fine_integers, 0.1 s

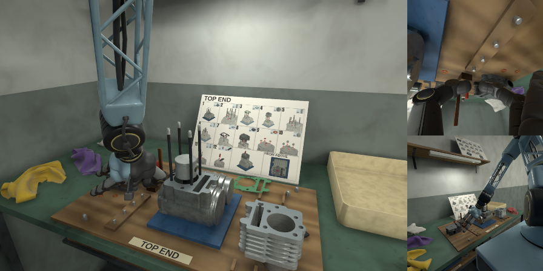R 567 44 68, 43 34 -83, -54 84 7, 13, tips 0 -20 158, 30 122 159, 0 17 160, -30 122 159. Base. Camera 139 -407 442, 82 45 -35, 48 -88 -1
56701,4386,6801,-6984,24912,3035,1338,0,-1963,15801,3034,12222,15922,0,1705,15996,-3034,12223,15922,0,0,0

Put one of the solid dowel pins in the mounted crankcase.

56706,4380,5188,-6975,24941,3002,1356,0,-2010,15753,3034,12618,15526,0,1793,15978,-3034,12618,15526,2,0,0
